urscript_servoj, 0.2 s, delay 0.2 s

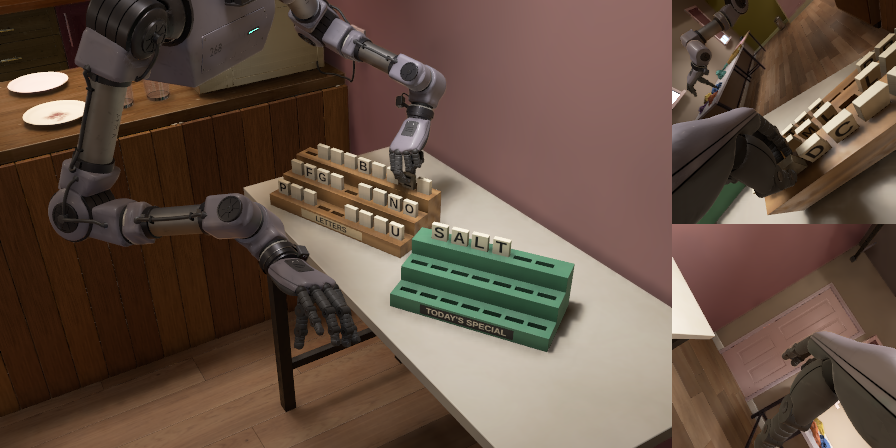R joints -22 16 126 145 50 -150, 422 -327 214, 38 -48 -79, 86 -13 49, 96, tips 15 -12 123, 26 105 124, 5 106 125, -16 106 122, -40 102 103. L joints -25 52 114 81 -73 -95, 273 374 135, 15 2 -99, 22 97 5, 16, tips 14 -31 124, 22 -63 125, 5 -62 125, -11 -41 66, -27 -37 59. Torso joints 645. Base. Camera 876 -1097 965, -41 75 -52, 89 46 -4
servoj([-0.3848, 0.2744, 2.1976, 2.5227, 0.8697, -2.6146]) # right
rq_move(0) # right
set_thumb([0.015, -0.012, 0.123]) # right
set_index([0.026, 0.105, 0.124]) # right
set_middle([0.005, 0.106, 0.125]) # right
set_ring([-0.016, 0.106, 0.122]) # right
set_little([-0.040, 0.102, 0.103]) # right
servoj([-0.4343, 0.9018, 1.9816, 1.4155, -1.2680, -1.6651]) # left
rq_move(212) # left
set_thumb([0.014, -0.031, 0.124]) # left
set_index([0.022, -0.063, 0.125]) # left
set_middle([0.005, -0.062, 0.125]) # left
set_ring([-0.011, -0.041, 0.066]) # left
set_little([-0.027, -0.037, 0.059]) # left
set_torso([0.645])
set_base([0.000, 0.000, 0.0000])

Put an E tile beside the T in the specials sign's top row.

servoj([-0.4350, 0.9026, 1.9825, 1.4155, -1.2675, -1.6641]) # left
rq_move(255) # left
set_thumb([0.015, -0.036, 0.124]) # left
set_index([0.021, -0.056, 0.126]) # left
set_middle([0.005, -0.054, 0.126]) # left
set_little([-0.027, -0.038, 0.059]) # left
